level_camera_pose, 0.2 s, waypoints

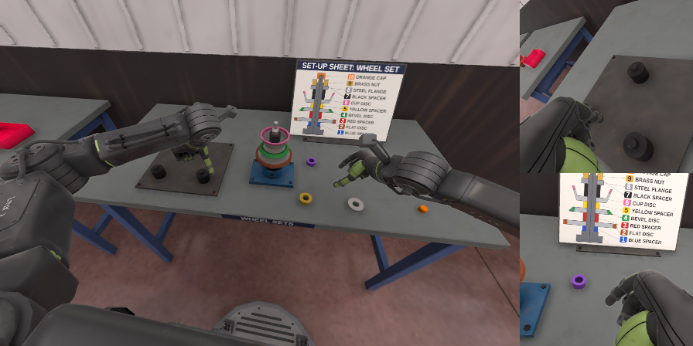R 237 420 375, -44 87 22, 43 0 90, 44, tips 15 6 124, 15 86 126, 7 44 74, -10 40 66, -21 39 60. L -193 424 426, 0 100 0, 79 0 -62, 71, tips 15 12 123, 15 -104 124, 6 -44 74, -10 -40 66, -21 -39 60. Base. Camera 1342, 0 74 67, 100 0 0
R559605344456587522543500590044t500500500i500500500m500500500r500500500l500500500 L452606356500600500579500438071t500500500i500500500m500500500r500500500l500500500 B500500500

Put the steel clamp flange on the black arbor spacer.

R569612338457587521545500589044 Lt500500501i501499500m500501499
